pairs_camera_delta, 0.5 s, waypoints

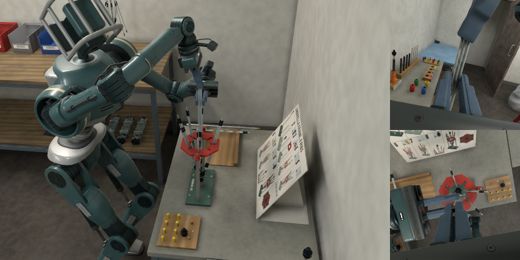R 17 -157 1374, 27 81 51, -13 56 -82, 4. L 19 -100 1418, -13 57 -81, -99 -7 11, 12. Base. Camera 1149, -2 -82 -58

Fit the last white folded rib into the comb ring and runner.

R: position x=+0 y=+0 z=+0 rotation rx=-0.2 ry=+0.1 rz=-0.1 grip=-4 | L: position x=+3 y=-14 z=+21 rotation rx=+0.3 ry=+0.0 rz=+0.0 grip=+14 | base forward=+0 left=+0 turn_left=+0.0
